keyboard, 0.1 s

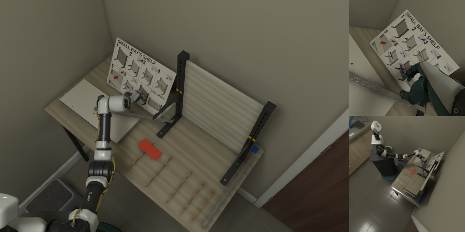R -211 1259 838, 5 99 11, 26 -12 96, 32, tips 14 23 124, 24 70 126, 6 70 126, -10 41 65, -21 39 59. Base. Camera 1410, 1 86 52, 100 -2 0

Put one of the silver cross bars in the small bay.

> d1 f15 s1 q1 x1 ring 0 -1 0
